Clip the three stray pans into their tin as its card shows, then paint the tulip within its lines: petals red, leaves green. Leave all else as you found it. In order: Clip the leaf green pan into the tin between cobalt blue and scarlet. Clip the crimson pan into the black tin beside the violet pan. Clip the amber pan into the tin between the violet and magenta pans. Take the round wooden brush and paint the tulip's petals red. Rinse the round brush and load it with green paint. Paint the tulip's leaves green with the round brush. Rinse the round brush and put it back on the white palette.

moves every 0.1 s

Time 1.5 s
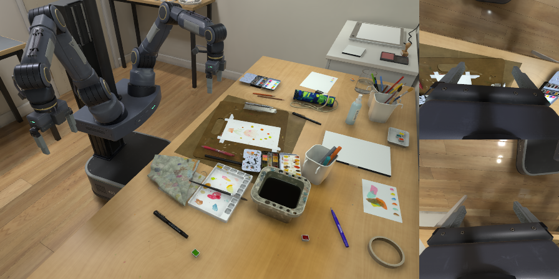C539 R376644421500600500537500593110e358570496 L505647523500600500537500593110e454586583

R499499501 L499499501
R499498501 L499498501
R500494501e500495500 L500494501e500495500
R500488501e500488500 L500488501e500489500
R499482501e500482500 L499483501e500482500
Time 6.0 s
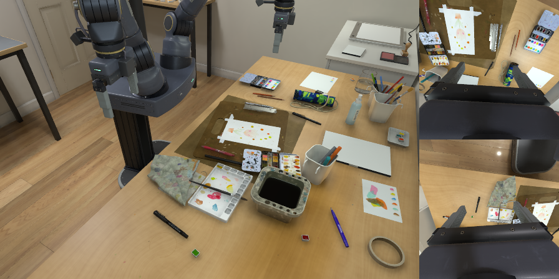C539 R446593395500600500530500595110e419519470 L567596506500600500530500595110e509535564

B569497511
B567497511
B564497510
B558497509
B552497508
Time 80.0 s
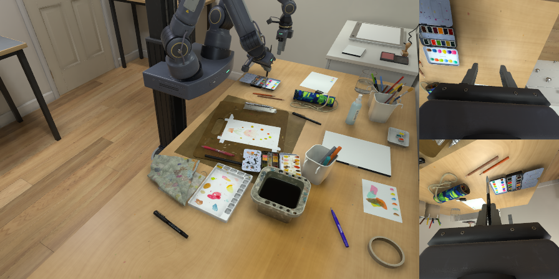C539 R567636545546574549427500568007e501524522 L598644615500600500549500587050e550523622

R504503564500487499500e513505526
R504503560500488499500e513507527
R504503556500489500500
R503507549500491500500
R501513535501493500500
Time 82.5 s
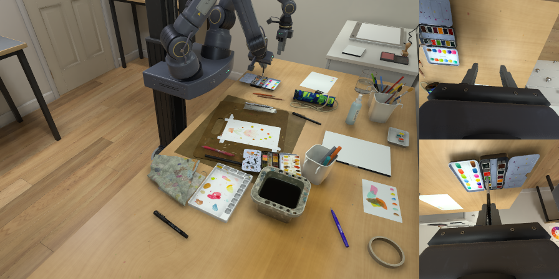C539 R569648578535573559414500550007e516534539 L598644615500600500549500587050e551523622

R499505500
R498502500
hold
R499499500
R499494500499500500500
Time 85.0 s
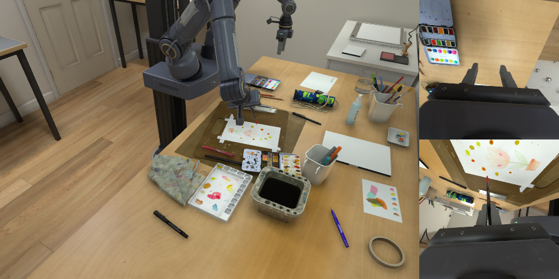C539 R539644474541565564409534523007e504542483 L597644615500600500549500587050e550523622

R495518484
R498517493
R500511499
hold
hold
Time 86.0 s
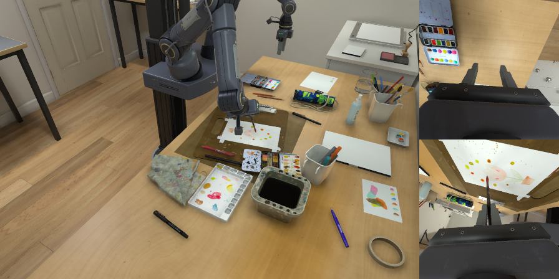C539 R539650471541565564409535523007e506548478 L598644615500600500549500587050e550523622

hold
R499500501
hold
hold
R498504500500499500500
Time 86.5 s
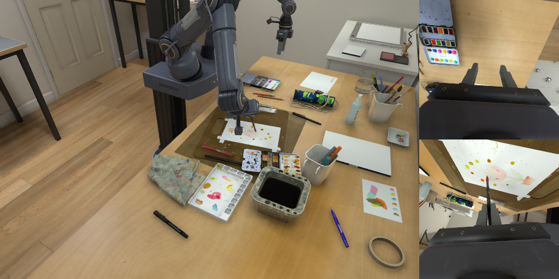C539 R539650471541565564409535523007e506548478 L598644615500600500549500587050e550523622

R498509500
R498508500
R499503500
hold
hold
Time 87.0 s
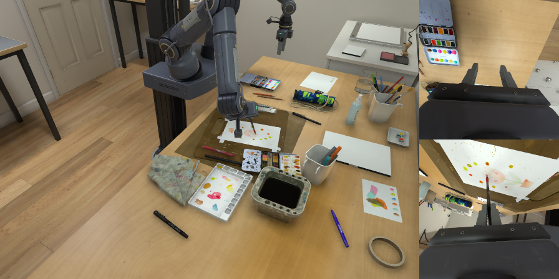C539 R538652471541565564409535522007e507550477 L597644615500600500549500587050e550523622

hold
hold
hold
R500500500
R500498500
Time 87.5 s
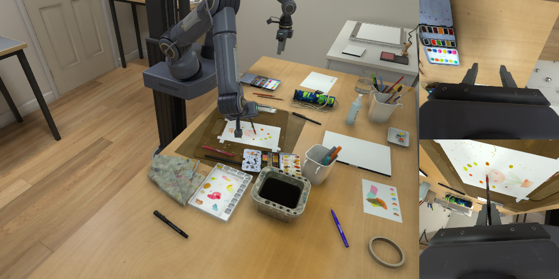C539 R538652471541565564409535522007e507550477 L598644615500600500549500587050e550523622

R503497498
R506498497
R505501498
R501503500
R495502502
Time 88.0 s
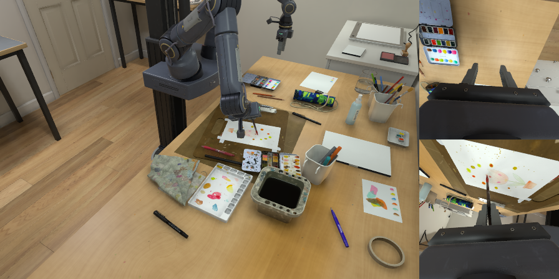C539 R540652470541565564409535522007e507551477 L598644615500600500549500587050e550523622

R489501503
R483501504
R480501505
R478501505
R478501505
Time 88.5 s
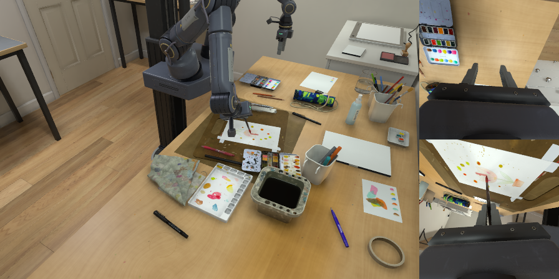C539 R532653472542565564409536522007e504549476 L597644615500600500549500587050e550523622

R481501505
R484500505
R489498503
R498497501
R517496495
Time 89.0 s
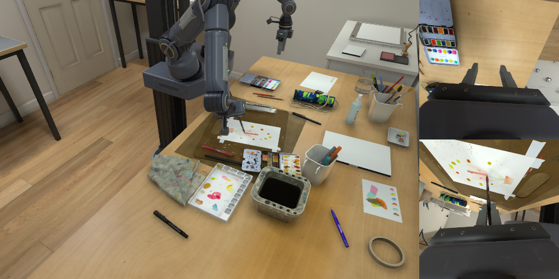C539 R528652473540565564409535522007e502547476 L597644615500600500549500587050e550523622

R532497491e516508504
R533499491
R524501494
R511502496
R502503499
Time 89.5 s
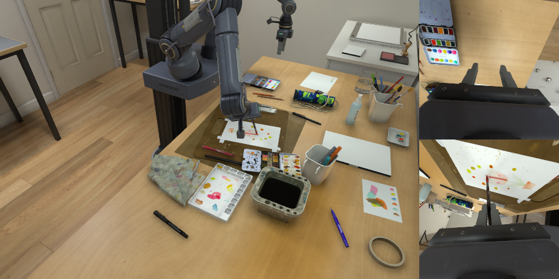C539 R540652469540565564409534522007e508551477 L598644615500600500549500587050e550523622

R494502501
R489501502
R483501503
R479501505
R478501506
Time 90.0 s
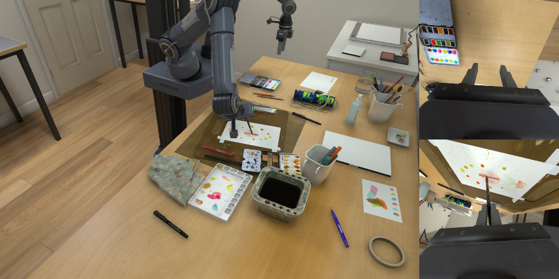C539 R534653470542565564409536523007e506550476 L598644615500600500549500587050e550523622

R478501506
R481501505
R484500504
R490498503
R498497500
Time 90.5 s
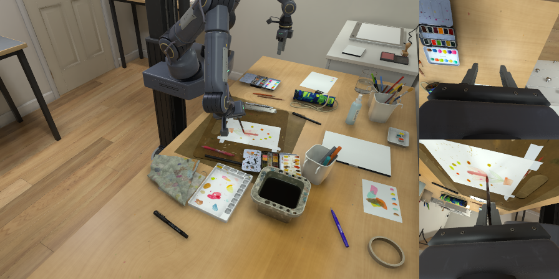C539 R527652472541565564409535522007e503548476 L597644615500600500549500587050e550523622

R516496496
R530497492
R531499492
R522501495
R511502497
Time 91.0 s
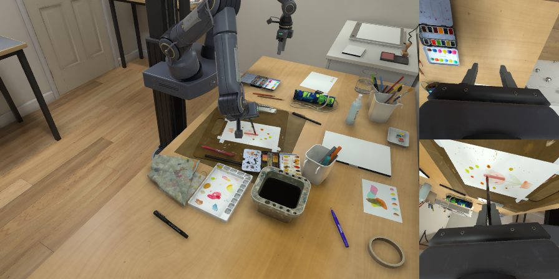C539 R539652469540565564409534522007e507550477 L598644615500600500549500587050e550523622

R502503499
R496502499
R493501500
R490501501
R488501502
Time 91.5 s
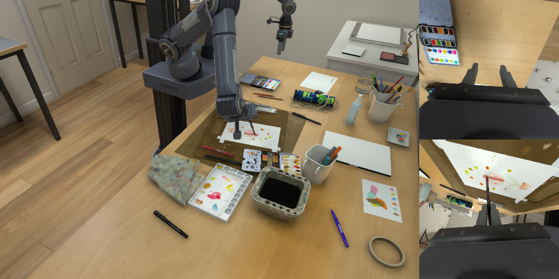C539 R537653468541565564409536522007e507551476 L597644615500600500549500587050e550523622

R487501503
R486501503
R486501503
R485501504
R486501504
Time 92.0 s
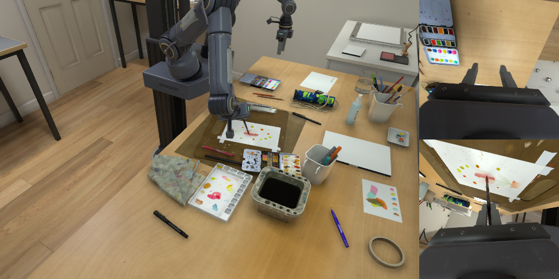C539 R531653470541565564409536522007e504549475 L598644615500600500549500587050e550523622

R487501504
R489501503
R491501503
R494501502
hold
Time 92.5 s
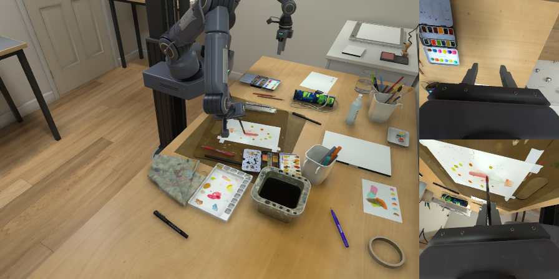C539 R527653471541565564409536522007e503548475 L598644615500600500549500587050e550523622

hold
hold
hold
R499499501
R501497500
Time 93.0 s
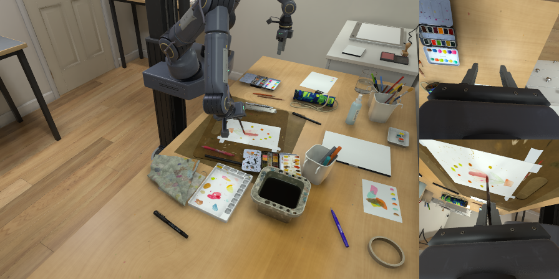C539 R527652471541565564409535522007e503548475 L597644615500600500549500587050e550523622

R513497496
R524497492
R525499491
R517500494
R508502497
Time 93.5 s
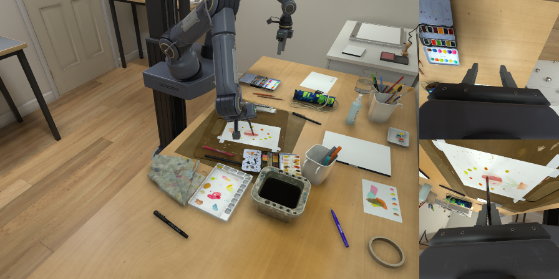C539 R537652467540565564409534522007e506550476 L598644615500600500549500587050e550523622

R501503500
R494503502
R488502504
R482501505
R478501506
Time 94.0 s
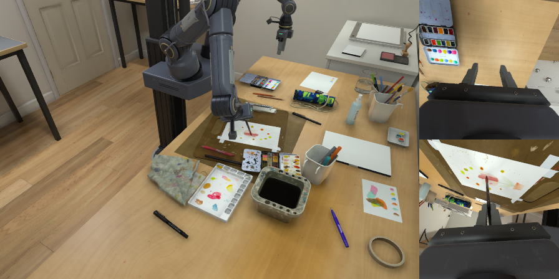C539 R533653468542565564409536522007e505550475 L598644615500600500549500587050e550523622

R479501506
R483500506
R489499504
R497497501
R512496495
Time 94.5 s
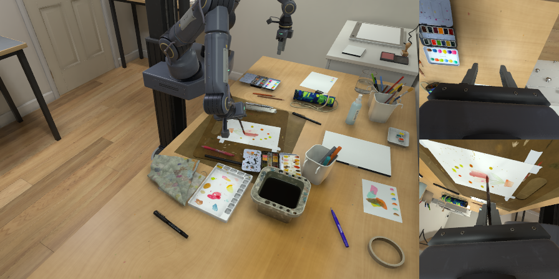C539 R528652470540565564409535522007e502548475 L597644615500600500549500587050e550523622

R525497491
R526499491
R518500494
R508502497
R502504500
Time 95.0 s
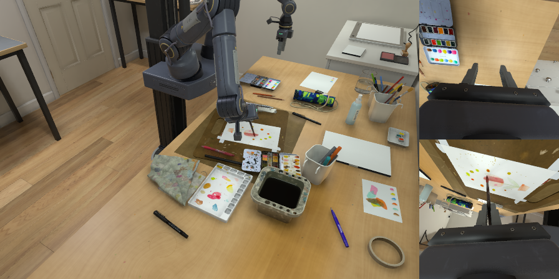C539 R537653466540565564409534522007e506551475 L598644615500600500549500587050e550523622

R497503501
R494502502
R490501503e501499502
R487501504
R486501504
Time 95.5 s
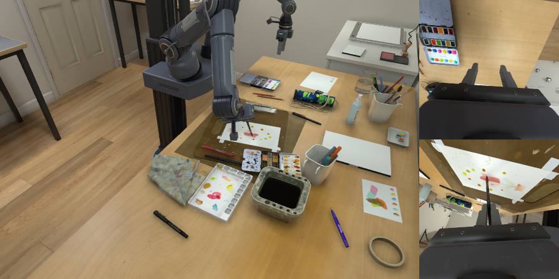C539 R534653467541565564409536522007e506551475 L598644615500600500549500587050e550523622

R486501504
R486501504
R486501504
R488501505
R491500505
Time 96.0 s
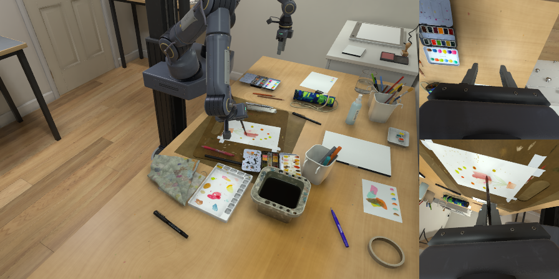C539 R528653469541565564409536522007e504550475 L597644615500600500549500587050e550523622

R495499504
R499497501
R512496495
R524497491
R525499491
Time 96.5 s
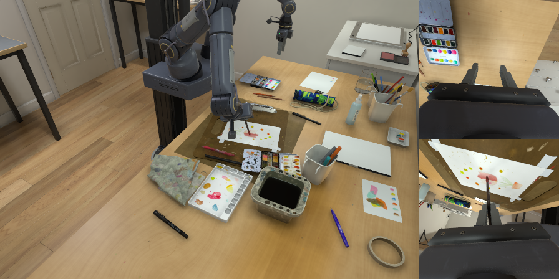C539 R534652467540565564409534522007e505550475 L598644615500600500549500587050e550523622

R517500493
R508502497
R502503499
R496503500
R493501501
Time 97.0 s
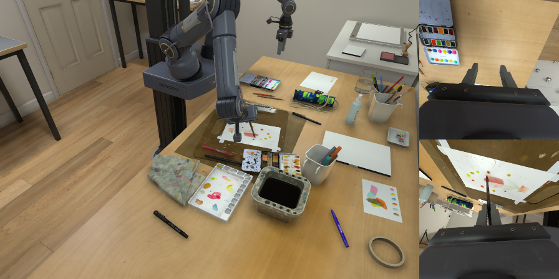C539 R537653465541565564409535522007e507552475 L597644615500600500549500587050e550523622

R489501503
R487501504
R486501505
R486501505
R487501505
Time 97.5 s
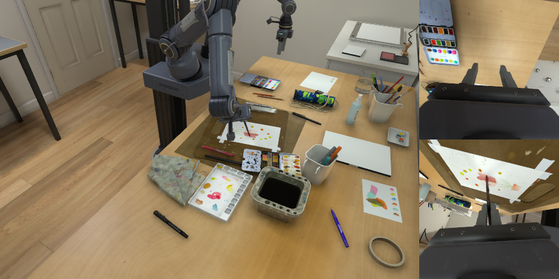C539 R531653467541565564409536522007e505551474 L598644615500600500549500587050e550523622

R489500505
R494498503
R498496501
R500496500
hold
